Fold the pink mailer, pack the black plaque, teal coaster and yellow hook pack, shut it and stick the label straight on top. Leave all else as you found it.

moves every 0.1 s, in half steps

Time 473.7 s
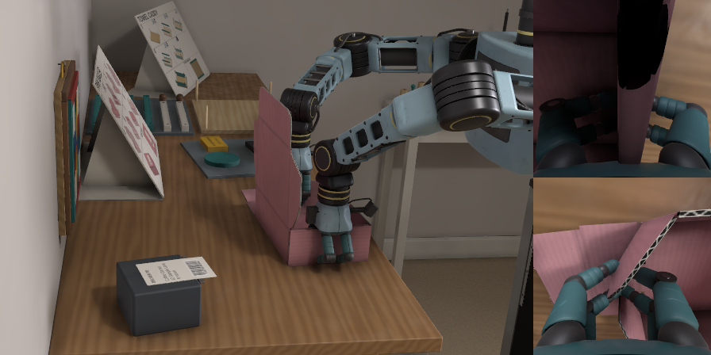C520 R525659657500600500521500402000t520489629i519503626m481503627r481494628e559588723 L539665592499600500527500404007t519513607i519490606m481490606r481512606e581568544

R498500499501492502500t500499500i500501500m500501500r500499500 L504510499t500501499i500500499m500500499r500501499
R496496499501490502500t500497500i500503500m500503500r500497500 L502502499t500503499i500498499m500498499r500503499
R495488495499490502500t499495500i500505500m500504500r500495500 L502494499t500505500i500496499m500495499r500505499
R492476479t499492501i500512503m500511502r500491502 L502484499t500511502i500487502m500485502r500512503
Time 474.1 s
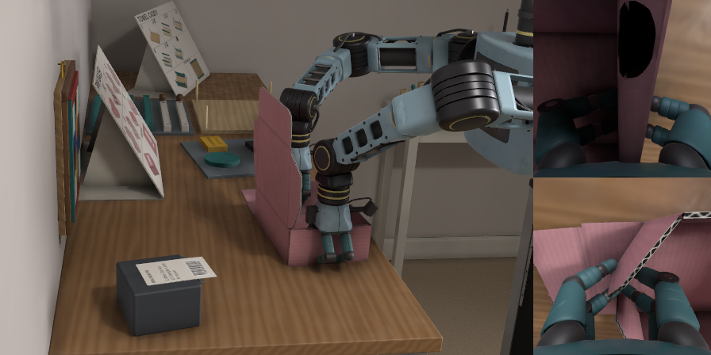C520 R524659657500600500525500403004t520486629i519506627m481506628r481490628e559588723 L539665592500600500527500404011t519516607i519489605m481489605r481515605e581568544

R496464460t499491501i500516504m500512502r500488502 L504476499t500509502i500487503m500487503r500511504
R503464448t499495501i500512503m500511502r500490502 L504464499t500506502i500489504m500489504r500508504
R512470443i500507503m500508502 L504456499
R513478449i500503501r500498501 L502450499t500501501i500497502
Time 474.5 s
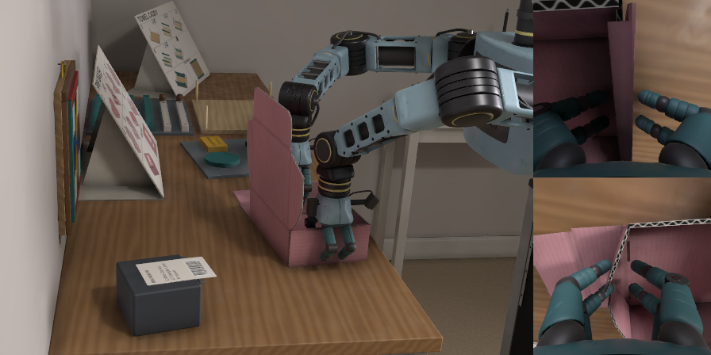C520 R524654651500600500527500404025t519478630i519519630m481518630r481479630e557586719 L540660592500600500527500404032t519525609i519476609m481476609r481525609e582565542

R512482460t500501500i500498500m500499500r500503500 L502444499
R507482480t500503499i500494498m500494498r500507498 L501436502502500499500
R502482499i500495499m500495499r500506499 L501428504504500499500
R497480519m500497499 L503428503506500500500
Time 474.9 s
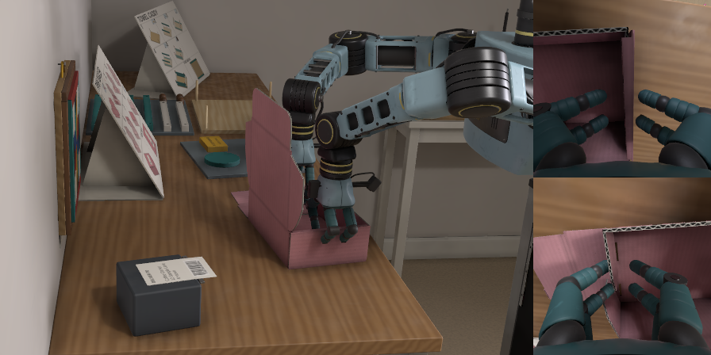C520 R525651646500600500527500404020t519480630i519516630m481516630r481483630e556585715 L539651592499600501527501404034t519525610i519475610m481475609r481525609e585561540

R495476528t500499501i500505501m500505501r500496501 L503436503
R495468528 L501458502
R496458524r500495501 L501478502
R497448519m500503501
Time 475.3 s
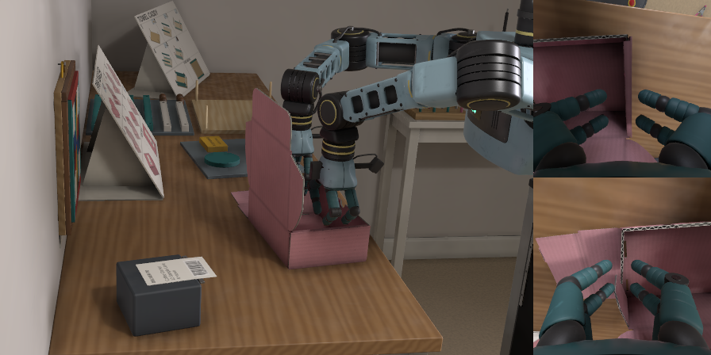C520 R524646650500600499527499404025t519479631i519520630m481520630r481480630e557583719 L539643593499600503527503404034t519525610i519475610m481475609r481525609e588558539

R495444520
R493444535493500498500
R489448546487500497500
R490462542487500497500
